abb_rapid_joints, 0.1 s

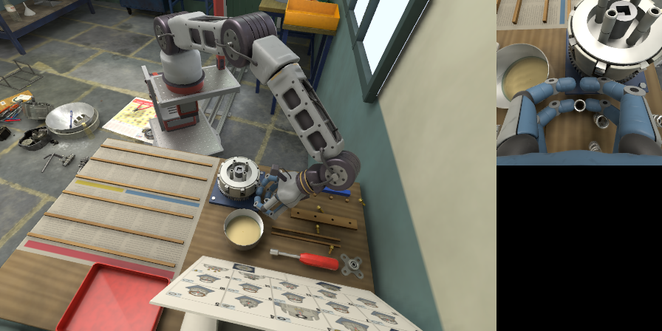R joints -13 68 53 -26 93 -124, 923 39 32, -39 -54 -75, -81 59 0, 3, tips 18 -11 128, 18 8 127, -18 15 130, -18 -14 130. Torso joints 391. Camera 1223 -175 626, -56 31 -77, 43 90 5
MoveAbsJ [-13.4,67.6,52.7,-25.6,93.2,-124.2], vmax, fine, tool0;
g_MoveTo 3.1;
Set_thumb [18.4,-11.2,128.0];
Set_index [18.4,7.9,126.9];
Set_middle [-18.4,15.1,129.9];
Set_ring [-18.4,-14.3,129.6];
Set_torso [391.2];

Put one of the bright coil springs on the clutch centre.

MoveAbsJ [-13.4,67.3,52.7,-25.7,93.4,-124.3], vmax, fine, tool0;
g_MoveTo 2.7;
Set_thumb [18.3,-11.3,128.4];
Set_middle [-18.4,8.3,126.9];
Set_ring [-18.4,-7.8,126.7];
